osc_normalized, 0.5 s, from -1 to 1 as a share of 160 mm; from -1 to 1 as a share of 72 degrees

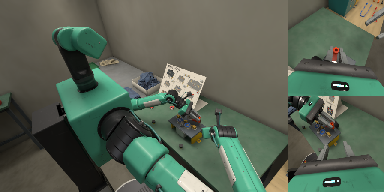R 493 -225 197, 41 62 -66, 83 -56 -1, 50. L 559 -102 153, 35 -70 -63, -90 -44 0, 19. Base. Camera -4 -575 851, 37 74 -56, 82 -54 -18

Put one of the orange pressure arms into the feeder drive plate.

[0.000, 0.000, 0.000, 0.000, 0.000, 0.000, 0.09, 0.025, -0.047, -0.069, 0.000, 0.000, 0.000, 0.82, 0.000, 0.000, 0.000]
